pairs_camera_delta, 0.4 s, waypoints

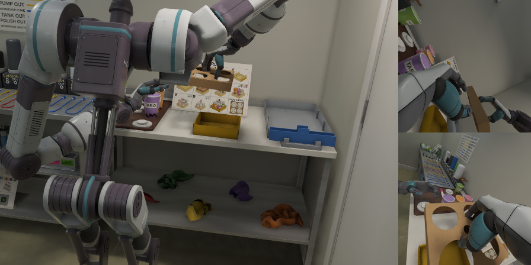R 58 -264 1786, -18 90 40, -63 -42 66, 34, tips 22 32 153, 29 92 154, 6 81 154. L -159 -220 1757, 96 -29 -2, 11 42 -90, 41, tips 21 -28 154, 30 -89 155, 6 -89 155. Base. Camera 1452, 6 -93 -35

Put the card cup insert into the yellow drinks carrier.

R: position x=+61 y=+65 z=+22 rotation rx=-1.5 ry=+2.5 rz=-1.1 grip=-15 thumb thumb_x=+0 thumb_y=+5 thumb_z=+0 index index_x=+0 index_y=-3 index_z=-1 middle middle_x=+0 middle_y=-1 middle_z=-1 | L: position x=-40 y=-28 z=+29 rotation rx=+0.2 ry=-8.6 rz=+15.5 grip=+7 thumb thumb_x=+0 thumb_y=+3 thumb_z=+0 index index_x=+0 index_y=-3 index_z=+0 middle middle_x=+0 middle_y=-3 middle_z=+0 | base forward=+0 left=+0 turn_left=+0.0
